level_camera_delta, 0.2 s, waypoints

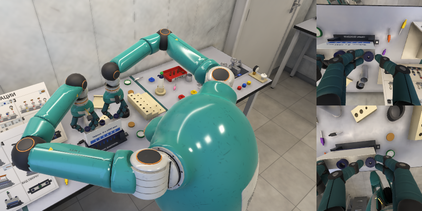R -163 754 755, 0 100 0, 83 0 55, 26, tips 0 -22 145, 12 21 146, -12 21 147. L -274 754 671, 0 100 -1, -83 -1 -56, 26, tips 0 22 146, 12 -21 146, -12 -21 146. Base. Camera 924, 3 67 74, 100 -4 0

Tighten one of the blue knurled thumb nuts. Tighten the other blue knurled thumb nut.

R500500500500500500491t500503500i500496500m500495500 L500500500500501500491t500495500i500504500m500503500 B500500500
